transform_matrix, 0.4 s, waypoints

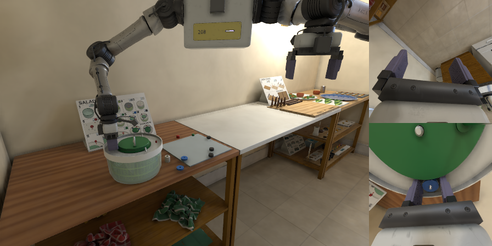R 361 -411 146, 0 -1 -100, 86 50 -1, 40. L 445 270 445, 0 0 -100, 0 100 0, 94. Base. Camera 1057 28 498, -93 -17 -32, -18 98 -1
right matrix: -0.502 0.865 -0.004 0.361 0.865 0.502 -0.005 -0.411 -0.003 -0.006 -1.000 0.146; gripper: 0.040
left matrix: -1.000 0.000 0.000 0.445 0.000 1.000 0.000 0.270 0.000 0.000 -1.000 0.445; gripper: 0.094
base: 0.000 0.000 0.000

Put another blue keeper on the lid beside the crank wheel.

right matrix: -0.576 0.818 -0.003 0.345 0.818 0.576 -0.007 -0.384 -0.004 -0.006 -1.000 0.195; gripper: 0.048
